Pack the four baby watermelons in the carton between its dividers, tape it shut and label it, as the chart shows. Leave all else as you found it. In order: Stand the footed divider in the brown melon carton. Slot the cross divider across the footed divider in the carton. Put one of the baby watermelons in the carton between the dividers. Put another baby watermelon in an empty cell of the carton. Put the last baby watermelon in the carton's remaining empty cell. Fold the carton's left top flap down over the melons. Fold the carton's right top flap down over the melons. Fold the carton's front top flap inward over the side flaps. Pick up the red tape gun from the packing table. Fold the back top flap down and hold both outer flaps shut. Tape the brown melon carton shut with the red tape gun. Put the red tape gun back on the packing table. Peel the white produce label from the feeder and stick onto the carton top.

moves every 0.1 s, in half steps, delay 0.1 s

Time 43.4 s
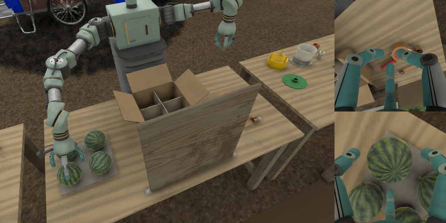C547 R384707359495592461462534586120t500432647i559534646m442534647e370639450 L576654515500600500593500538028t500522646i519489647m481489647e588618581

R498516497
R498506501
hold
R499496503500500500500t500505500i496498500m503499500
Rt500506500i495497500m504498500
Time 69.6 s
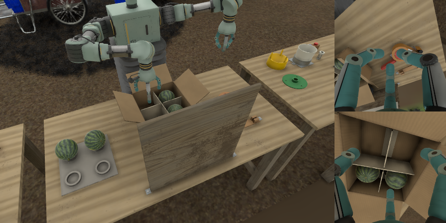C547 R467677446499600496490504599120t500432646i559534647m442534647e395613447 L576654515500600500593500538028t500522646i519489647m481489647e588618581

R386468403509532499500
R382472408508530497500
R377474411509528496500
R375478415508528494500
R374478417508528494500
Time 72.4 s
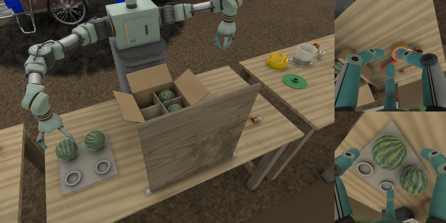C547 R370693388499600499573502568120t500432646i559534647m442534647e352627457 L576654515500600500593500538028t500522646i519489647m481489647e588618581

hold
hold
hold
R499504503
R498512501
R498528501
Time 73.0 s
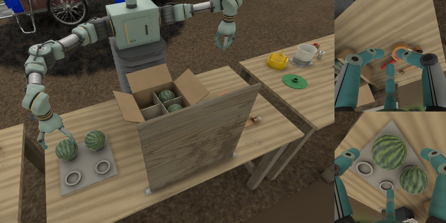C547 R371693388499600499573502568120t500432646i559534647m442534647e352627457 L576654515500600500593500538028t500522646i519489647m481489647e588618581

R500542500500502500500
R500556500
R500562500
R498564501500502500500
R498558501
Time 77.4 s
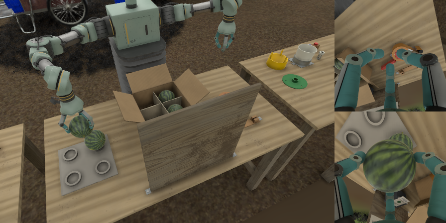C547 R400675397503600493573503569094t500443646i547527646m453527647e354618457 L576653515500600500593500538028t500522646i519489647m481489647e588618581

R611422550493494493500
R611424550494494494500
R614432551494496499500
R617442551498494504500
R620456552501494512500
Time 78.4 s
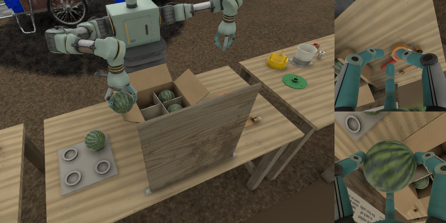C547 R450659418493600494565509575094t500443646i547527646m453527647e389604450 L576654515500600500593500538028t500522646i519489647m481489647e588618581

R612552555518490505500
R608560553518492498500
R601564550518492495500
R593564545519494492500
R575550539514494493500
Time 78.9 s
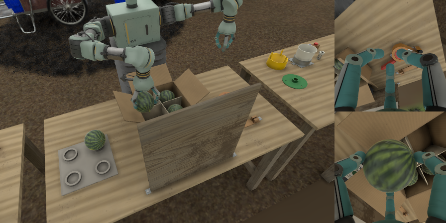C547 R470671427492600505561501579094t500443646i547527646m453527647e406610448 L576654515500600500593500538028t500522646i519489647m481489647e588618581

R553536529510496493500
R528516517
R511504509
R501498504502500499500
hold
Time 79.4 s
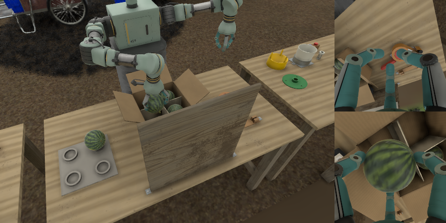C547 R479677431495599511559494581094t500443646i547527646m454527647e415617448 L576654515500600500593500538028t500522646i519489647m481489647e588617581

hold
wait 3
R494494502
hold
hold
hold
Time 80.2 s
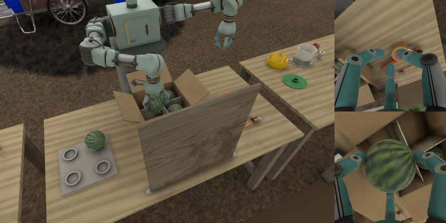C547 R479678431495599511559494581094t500443646i547527646m454527647e415617448 L576654515500600500593500538028t500522646i519489647m481489647e588617581

hold
R497504502
R497518502
R497544502
R497566499
R497582499
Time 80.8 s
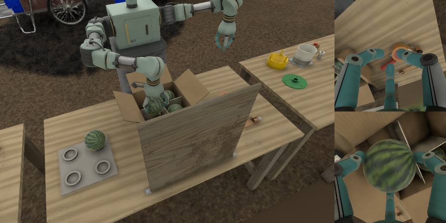C547 R479682431495599511559494581094t500443646i547527646m454527647e414619448 L576654515500600500593500538028t500522646i519489647m481489647e588617581

R497588499
R498582501
R497574502
R497564502
R497558502
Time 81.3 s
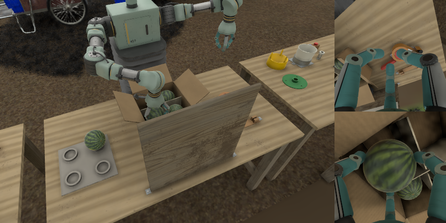C547 R479701431495599511559494581094t500443646i548527646m454527647e415632447 L576654515500600500593500538028t500522646i519489647m481489647e588617581

R498550504
R498544504
R498532504
R498524504t500529496i465479491m535479491
Rt500510500i487492499m512493499
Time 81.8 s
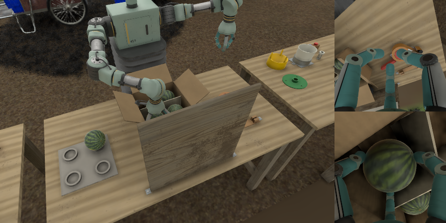C547 R479710431495599511559494581094t500443646i548527646m453527647e416638447 L576654515500600500593500538028t500522646i519489647m481489647e588617581

Rt500499500i501500500m499500500
Rt500498500i502501500m498501500
Rt500498500i502501500
hold
hold
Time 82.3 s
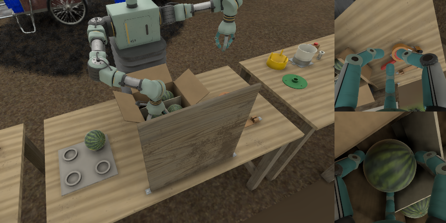C547 R479711432495599511559494581100t500441647i550529647m451528647e416638447 L576654515500600500593500538028t500522646i519489647m481489647e588617581

hold
Rt500499499
hold
Rt500498499
R494498499
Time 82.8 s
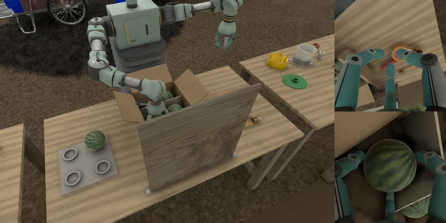C547 R479711432495599511559494581100t500440646i550529647m451528647e416638447 L576654515500600500593500538028t500522646i519489647m481489647e588617581

hold
Ri500499500
hold
R494490499t500498500
R494476499
R493448500t500498500
R493414500500500500500
R495386503502492499500t500499500i500501500m499501500
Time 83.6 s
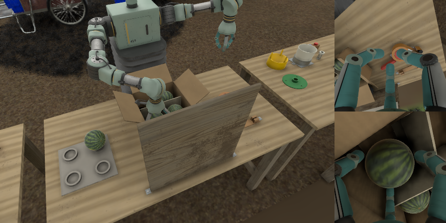C547 R479707431495599511559494581101t500439646i550528647m451528647e416637447 L576654515500600500593500538028t500522646i519489647m481489647e588617581

R496368505501480497500t500502500
R494362506501464497500t500494500i507505500m492505500
R488364503499448496500t500493500i509506500m491506500
R472376497501436494500
R453392488501432494500
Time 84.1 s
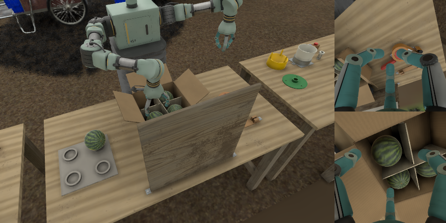C547 R478681431495599510541493591116t500433646i557533647m444533647e414620448 L576654515500600500593500538028t500522646i519489647m481489647e588617581

R428416476498436494500
R408438463498444494500m499500500
R387458454497452492500
R374474445497456492500
R364484442497460492500
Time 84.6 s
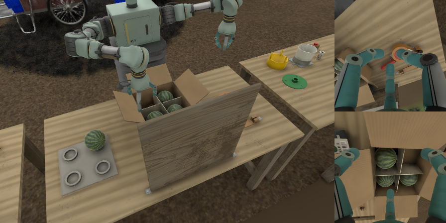C547 R462667425496600507501493600120t500432646i559534647m441534647e402608449 L576654515500600500593500538028t500522646i519489647m481489647e588617581

R361490442497460492500
R363498443496460493500
R367510445496460493500
R372528449496458493500
R375546454496456493500
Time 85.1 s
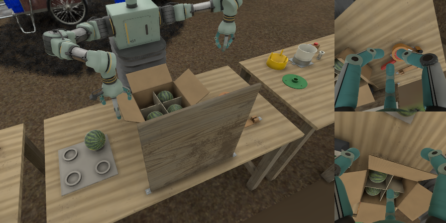C547 R436667413500600504473496596120t500432646i559534647m441534647e379607451 L576654515500600500593500538028t500522646i519489647m481489647e588618581

R378564459496454493500
R384580465494452494500
R389590469495452496500
R393594471495452496500
R407584476495458496500
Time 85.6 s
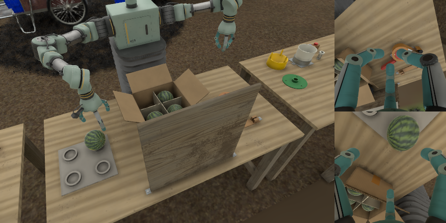C547 R411683404503600501441501581120t500432646i559534647m441534647e360618455 L576654515500600500593500538028t500522646i519489647m481489647e588618581

R427564482497466495500
R452540489498478497500
R475520495
hold
hold
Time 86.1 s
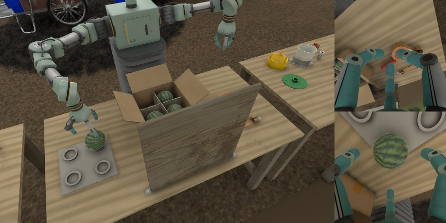C547 R401692402505600501429503571120t500432646i559534647m441534647e355622457 L576654515500600500593500538028t500522646i519489647m481489647e588618581

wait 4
R501498502
hold
hold
R501504502
R499512503
R499528503
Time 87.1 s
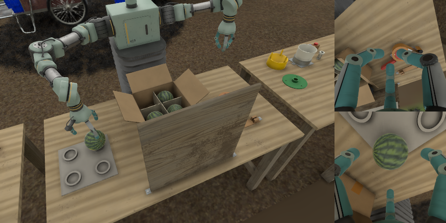C547 R401693401505600500429503571120t500432646i559534647m441534647e355623456 L576654515500600500593500538028t500522646i519489647m481489647e588618581

R499542503
R500554500
R500562500
R500562500498498501500
R499558503
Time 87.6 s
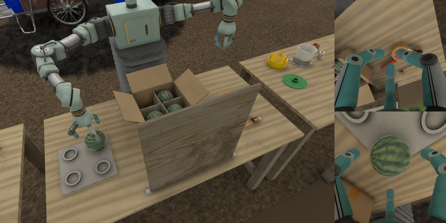C547 R401703401505600501429503571120t500432646i559534647m441534647e356629455 L576654515500600500593500538028t500522646i519489647m481489647e588618581

R499546503
R499532503
R499518503
hold
hold
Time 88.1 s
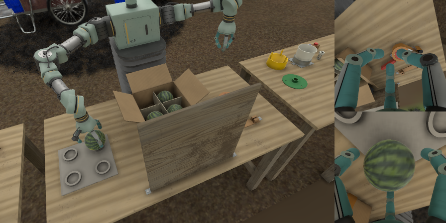C547 R401711401504600500429503570120t500432646i559534647m441534647e356632455 L576654515500600500593500538028t500522646i519489647m481489647e588618581

Rt500505500i497498500m503498500
Rt500506500i496498500m504498500
Ri496498500
Ri496497500m504498500
Rt500501500i496497500m504498500
Rt500501500i496497500m504498500
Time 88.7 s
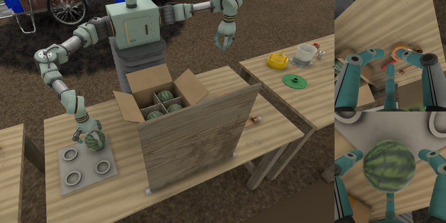C547 R401711401505600500429503570110t500437646i555532647m445532647e357632455 L576654515500600500593500538028t500522646i519489647m481489647e588618581

Rt500502500i495498500m504498500
Rt500503500i495498500m504497500
Rt500504500i495498500m504497500
Rt500504500i496497500m504497500
Rt500500501i499499500m501499500
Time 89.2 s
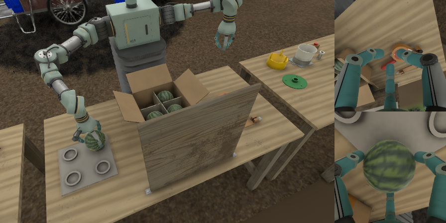C547 R401711401505600500429503570100t500440646i549528646m450529647e356632455 L576654515500600500593500538028t500522646i519489647m481489647e588618581

Rt500513500i482489498m518489498
Rt500528497i465480492m536480492
Rt500539492i454473483m547473483
Rm546474484
Ri455474483
hold
Rm545473484
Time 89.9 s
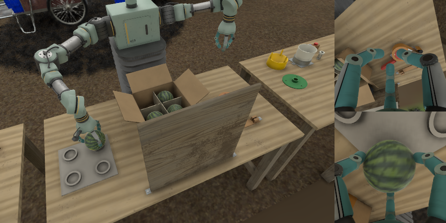C547 R401711401504600500429503570094t500443646i546527646m453528646e356632455 L576654515500600500593500538028t500522646i519489647m481489647e588618581

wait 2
R499488503
R501476504
R508450512499500498500
R517424522496502498500
R530398538491502494500
R538384549486504493500
R546376558479506490500
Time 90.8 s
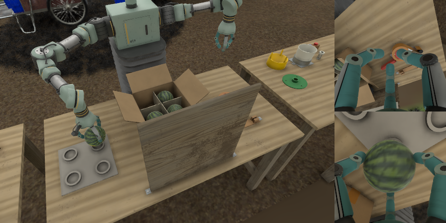C547 R404700405506600497429506570094t500443646i546527646m453528646e352626458 L576654515500600500593500538028t500522646i519489647m481489647e588618581

R549376561473508489500
R551378565471510489500
R552378566469510487500
R554380565469510487500
R556386566472508487500e496456512
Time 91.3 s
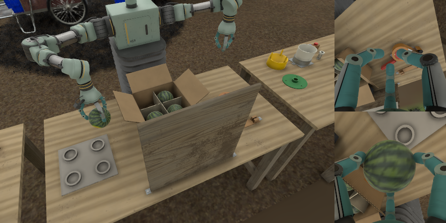C547 R415676416513597478435525572094t500443646i546527646m453528646e345618463 L576654515500600500593500538028t500522646i519489647m481489647e588618581

R562398567481510489500e516450502
R568414568489510491500
R578438568504512492500
R586460570517512493500
R594484572528514495500
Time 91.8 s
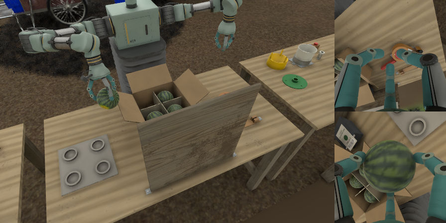C547 R427660427517593467441536572094t500444646i546527646m453528646e348610463 L576654515500600500593500538028t500522646i519489647m481489647e588618581

R598506574534514496500
R599526578535514498500
R596540582532516500500
R591550588522516504500
R586556592513516508500
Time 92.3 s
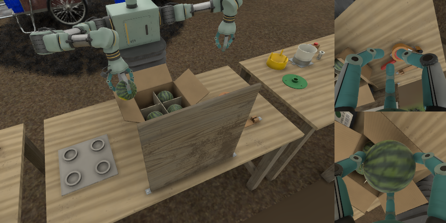C547 R448663444516598487451519585094t500444646i546527646m453528646e371609452 L576654515500600500593500538028t500522646i519489647m481489647e588618581

R579560592505516511500
R571558587501514512500
R555548571498512511500
R538534552498508508500
R519516531
